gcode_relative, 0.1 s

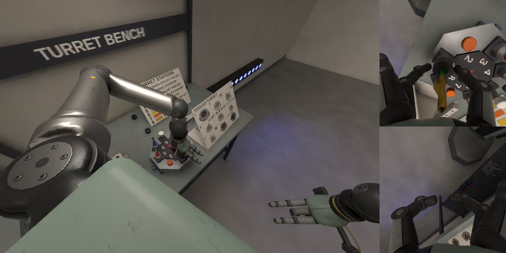R 372 -263 202, -3 5 -100, -51 86 6, 18, tips 0 -19 129, 23 102 129, 0 17 131, -23 102 129. L 371 253 121, -1 -1 -100, -26 97 -1, 46, tips 0 33 145, 23 -103 129, 0 -31 147, -23 -103 129. Base. Head 32 50. Camera 119 42 746, 54 34 -77, 54 -84 0

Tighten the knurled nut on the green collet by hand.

T1 G91 G1 X0.0 Y0.0 Z0.0 A0.0 B0.0 C0.0 S18.2
T2 G91 G1 X0.0 Y0.0 Z0.0 A0.0 B0.0 C0.0 S44.9
